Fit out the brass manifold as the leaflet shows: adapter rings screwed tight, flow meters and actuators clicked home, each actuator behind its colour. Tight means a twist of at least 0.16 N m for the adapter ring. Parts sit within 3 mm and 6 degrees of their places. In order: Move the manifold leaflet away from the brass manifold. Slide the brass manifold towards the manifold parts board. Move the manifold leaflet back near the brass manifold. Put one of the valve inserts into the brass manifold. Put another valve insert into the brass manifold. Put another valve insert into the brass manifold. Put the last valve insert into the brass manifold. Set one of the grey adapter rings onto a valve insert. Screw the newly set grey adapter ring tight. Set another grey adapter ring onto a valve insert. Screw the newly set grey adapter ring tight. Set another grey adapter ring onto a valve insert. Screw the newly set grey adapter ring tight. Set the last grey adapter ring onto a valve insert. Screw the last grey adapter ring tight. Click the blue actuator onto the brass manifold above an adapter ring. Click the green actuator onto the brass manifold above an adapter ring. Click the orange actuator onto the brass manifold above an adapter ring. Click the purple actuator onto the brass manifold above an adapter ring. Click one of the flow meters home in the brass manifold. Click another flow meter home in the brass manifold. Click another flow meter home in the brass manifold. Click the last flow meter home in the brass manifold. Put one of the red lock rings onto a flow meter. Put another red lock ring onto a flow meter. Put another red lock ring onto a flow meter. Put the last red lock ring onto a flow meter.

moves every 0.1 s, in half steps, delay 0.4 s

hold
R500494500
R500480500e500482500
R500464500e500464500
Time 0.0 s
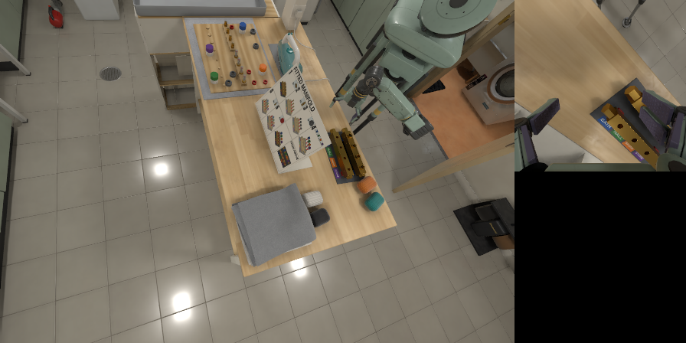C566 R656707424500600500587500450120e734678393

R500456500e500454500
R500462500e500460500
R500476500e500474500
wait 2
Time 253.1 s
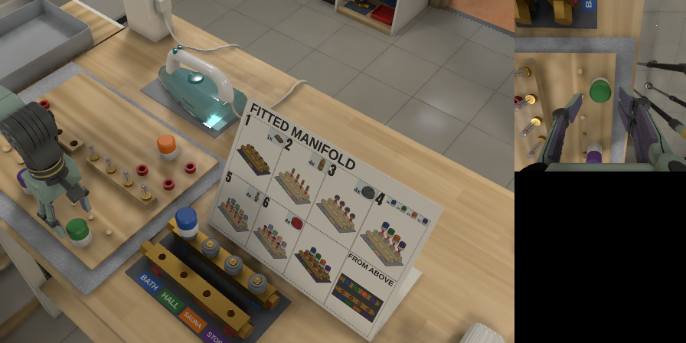C550 R407724408501600500436500423060e334678460

R502540498
R500534500
R498528500
R500518500
R502510500
hold
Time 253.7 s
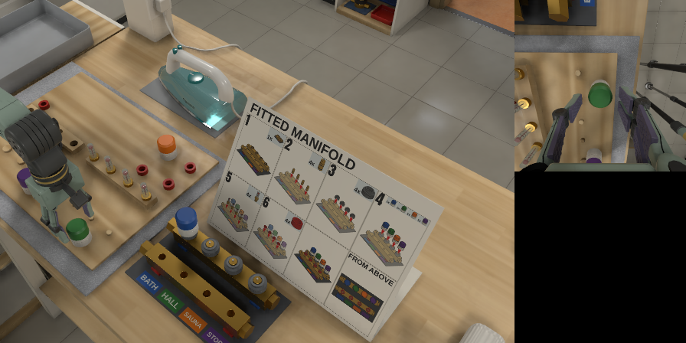C550 R407729408500600500436500423060e334680461

hold
R498498500500500500460
R498500500500500500460
R500500500500500500460
R500500500500500500460
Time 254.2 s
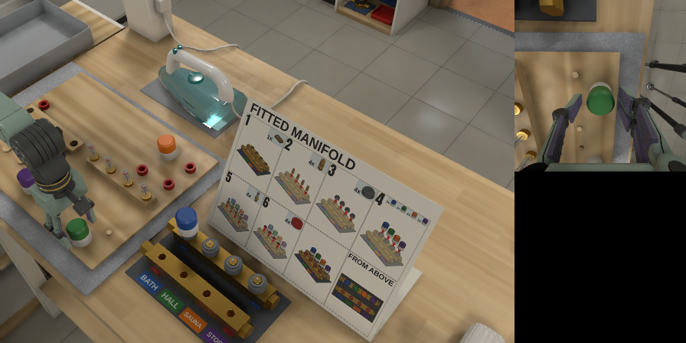C550 R407734408500600500436500423060e334682461

R500500500500500500460
R500500500500500500490
R500500500500500500490
R500500500500500500490
R500496500
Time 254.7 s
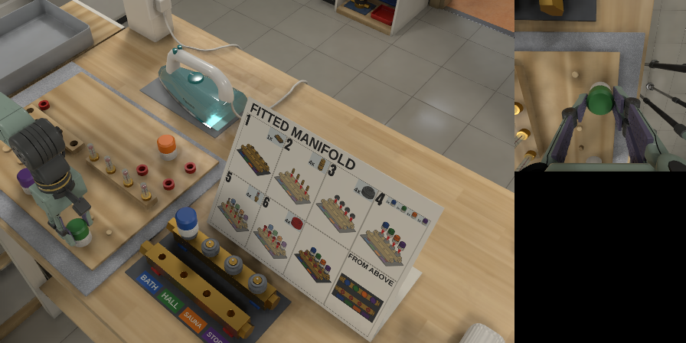C550 R407734408500600500436500423041e334682461

R502478500
R506456498
R526436496
R548424492
R568424488
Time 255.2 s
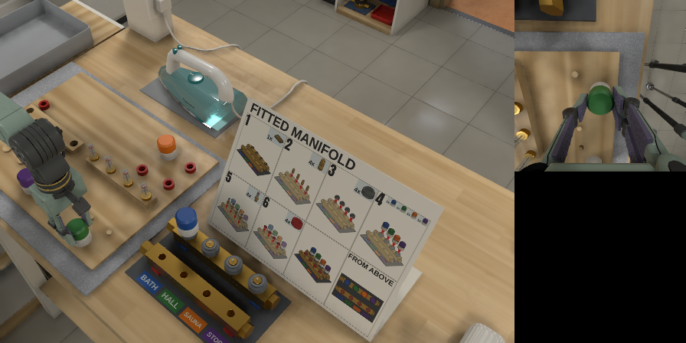C550 R407733408500600500436500423040e334682461

R576432486
R586438486
R590442486
R594448484e598486474
R596454484e604504476
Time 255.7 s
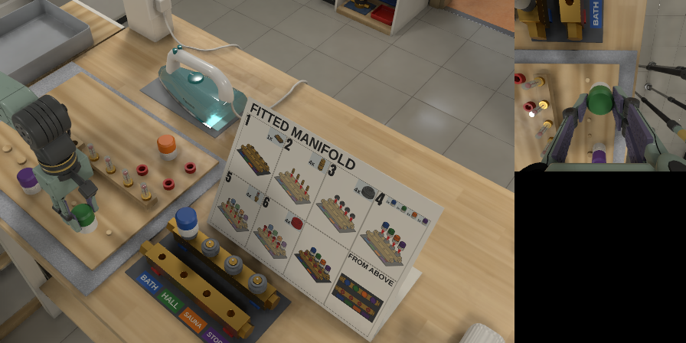C550 R416718407500600499436500423040e343673458

R600462484e600500468
R602468484e590488456
R602478482e586488450
R604490482502500498500
R600514486
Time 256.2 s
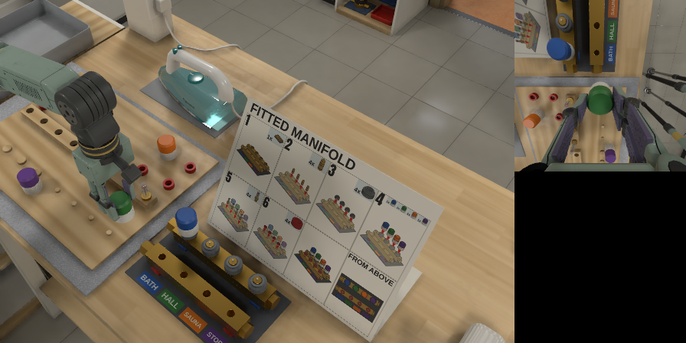C550 R439703403500600499436499423040e367667451

R594536486
R576562488
R550576492
R528572498
R510554500
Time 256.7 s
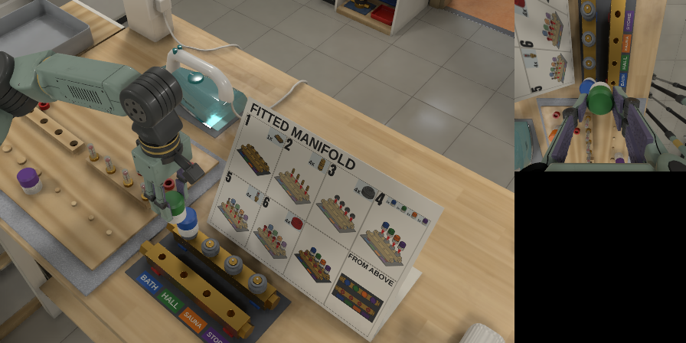C550 R465699398499600500436499423040e390666438

R502530500
hold
hold
hold
R498512504
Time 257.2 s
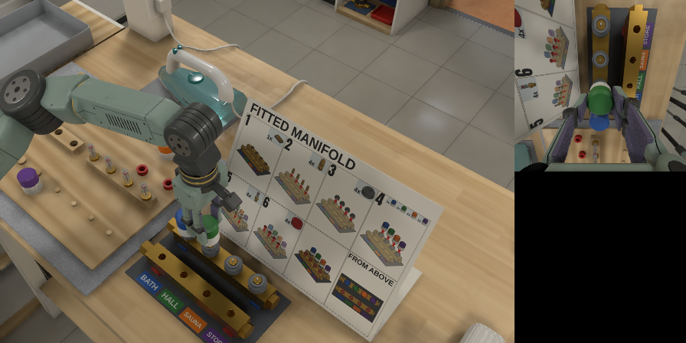C550 R477714396500600500436500423040e398673436

R498522506
R498528504
R500524500
R500522498
R498518502
R498512502
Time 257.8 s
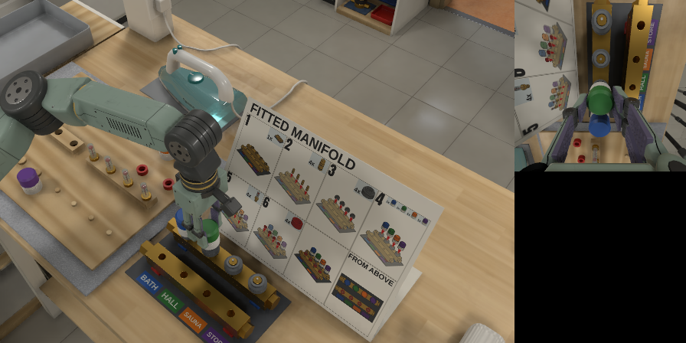C550 R477718396500600500436500423040e398675437

R498512502
hold
hold
R498506502
R498502502500500502516
R498500502
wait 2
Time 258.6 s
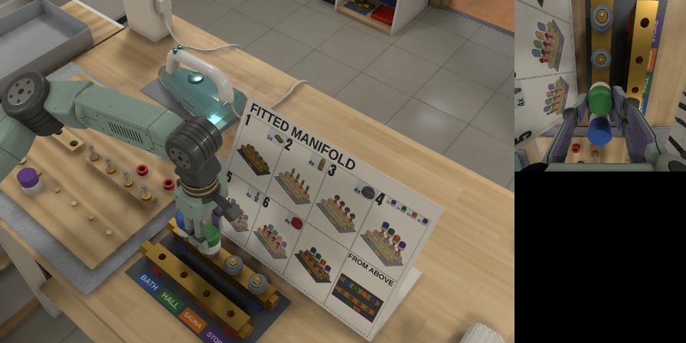C550 R477721396501600500436500423040e398677438

hold
hold
R500496500
R500478500
R500460502500500500504
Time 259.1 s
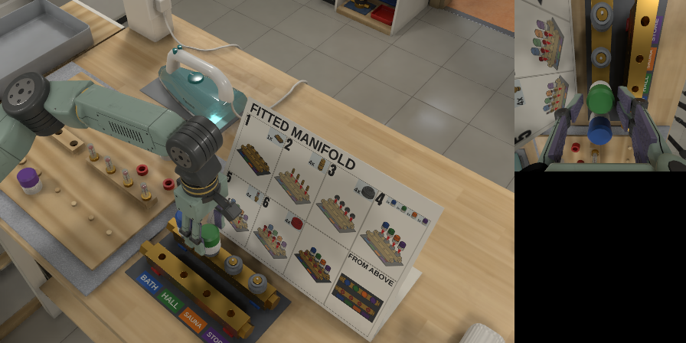C550 R476721396500600500436500423056e398677438

R496452510
R490456522
R478468550
R468480574
R462488592
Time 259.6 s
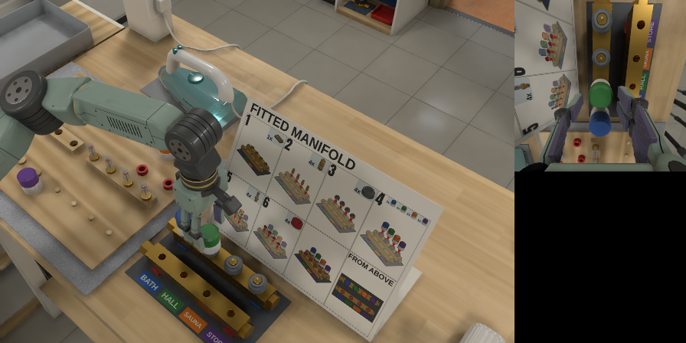C550 R476716397500600500436500423058e398675437

R460494596
R458500598
R458504598
R458508598
R458510600502500500500
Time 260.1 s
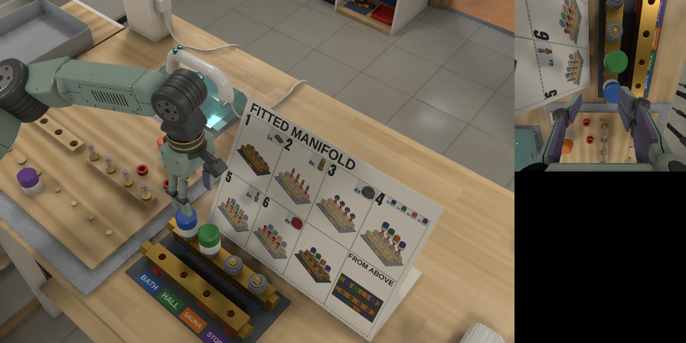C550 R470709413500600500436500423060e389672442

R458512600
R458516596
R460522594
R460526594
R462534590
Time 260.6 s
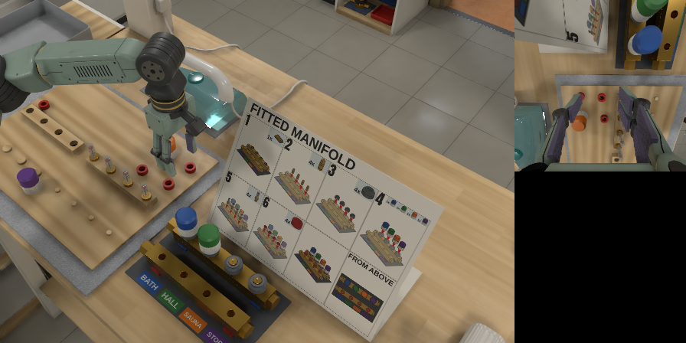C550 R459711439500600500436500423060e375675452

R466542580
R476544554
R488538530
R496522510
hold
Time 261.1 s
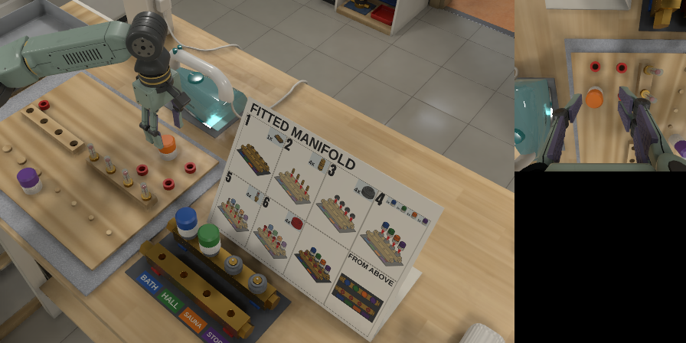C550 R449718463500600500436500423060e363680458

hold
hold
R500516498
R498530498
R498540498
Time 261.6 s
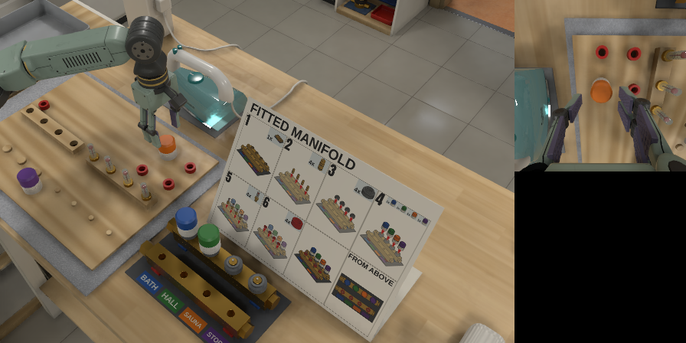C550 R447724469500600500436500423060e359684460

R500536498
R500530498
R500518500
R500508502
hold
R500500500
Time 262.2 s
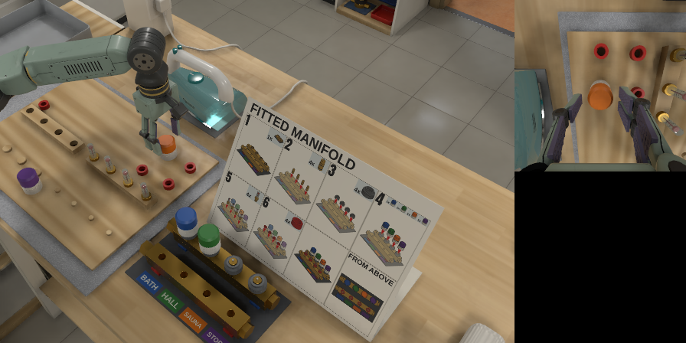C550 R447731468500600500436500423060e358687461

R500500498500500500460
R500500500500500500460
R500500500500500500460
R500500500500500500460
R500500500500500500460
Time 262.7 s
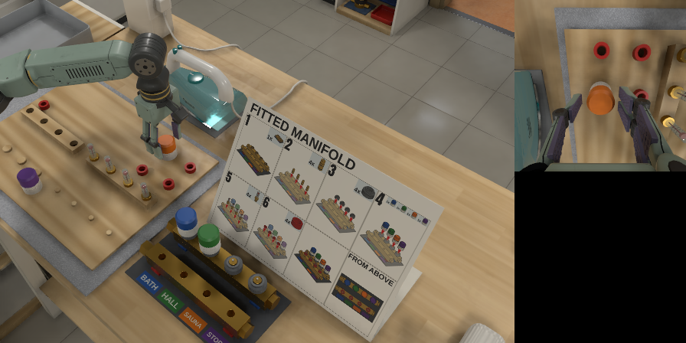C550 R447734468500600500436500423060e358688462

R500500500500500500490
R500500500500500500490
R500500500500500500490
R500496500
R500480498
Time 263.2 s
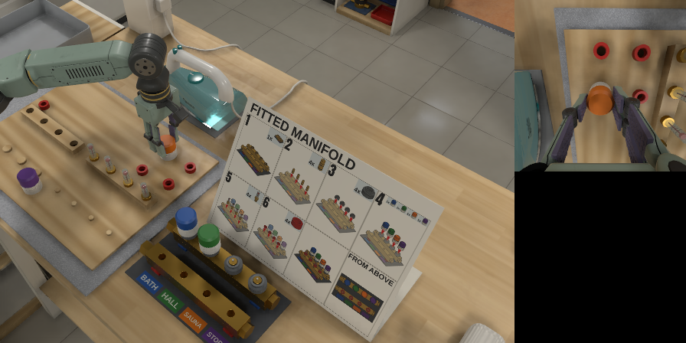C550 R447734468500600500436500423040e358688462

R504458492
R514440474
R526432452
R536430432
R540434424
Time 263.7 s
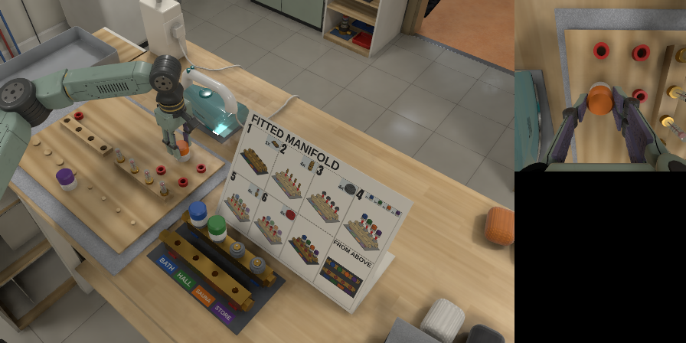C550 R447732468500600500436500423040e358687462

R542434420
R544436416
R544442416
R544444414
R544448412
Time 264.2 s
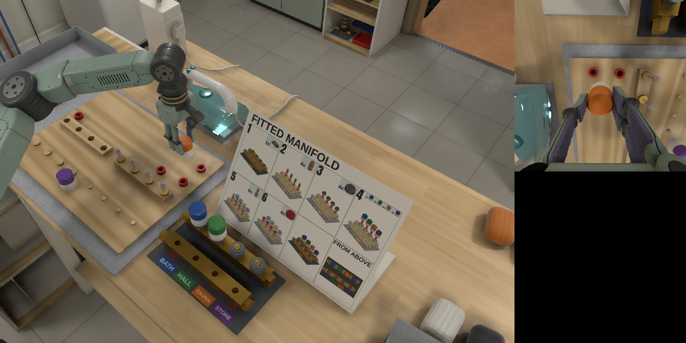C550 R453716455500600500436500423040e366679457

R548452408
R550458408
R550462406
R550470406
R550478402
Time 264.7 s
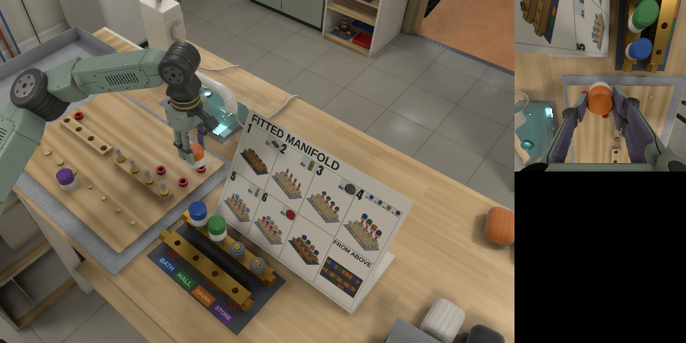C550 R464701433500600500436500423040e380670447

R550496402
R550512406
R548540412
R540562428
R526584448
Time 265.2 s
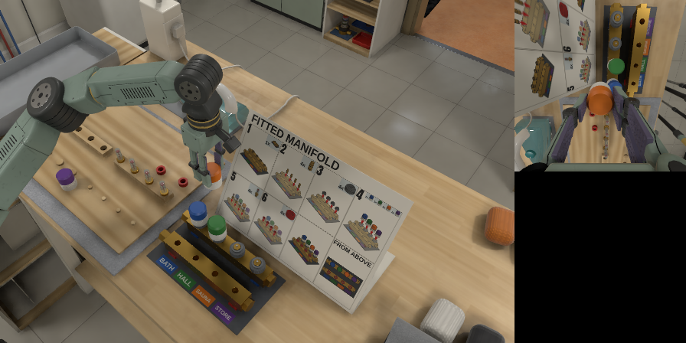C550 R477692408500600500436500423040e397665431

R516588468
R508580484
R504556494
R500532498
hold
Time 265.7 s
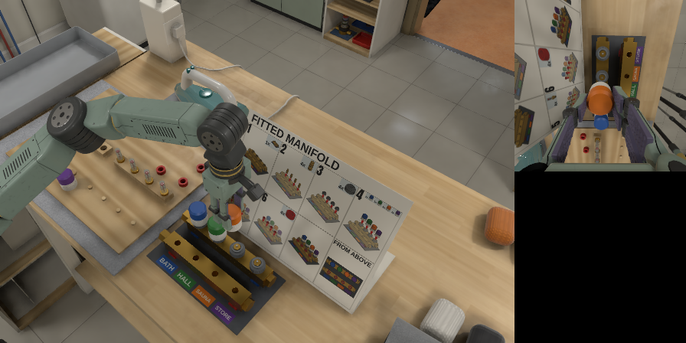C550 R487703388500600501436500423040e408669421

hold
hold
R500498502
hold
R500498502
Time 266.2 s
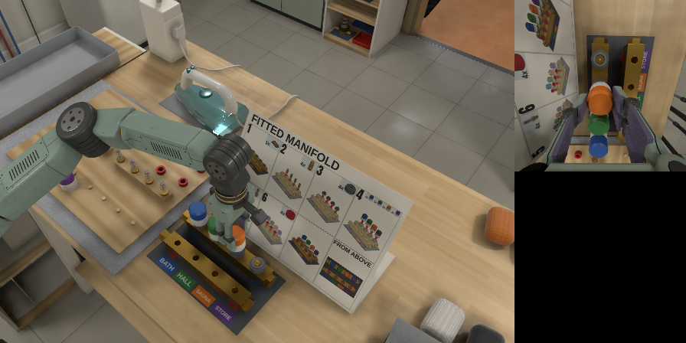C550 R488716385500600500436500423040e409675424

R500498502
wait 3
R500512500
R500524500
R500528502
R500524502
R500522500
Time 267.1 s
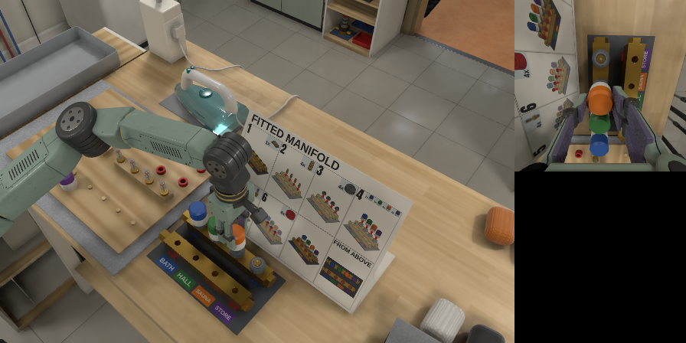C550 R488716386500600500436500423040e409675424

R500520500
hold
hold
R498506502
R498502502500500500516
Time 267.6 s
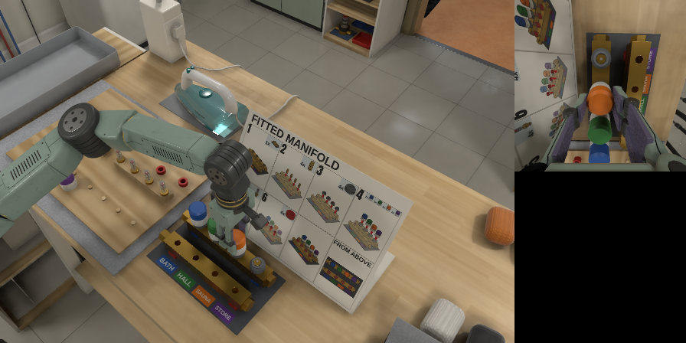C550 R488721386501600500436500423040e409677426

R498500502
hold
hold
hold
hold
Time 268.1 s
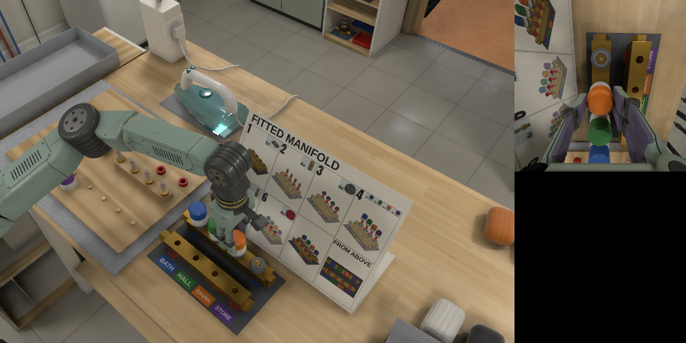C550 R488722386501600500436500423044e409677426

R500496500
R500478500
R498458500500500500504
R488454504
R474460512
R448474526
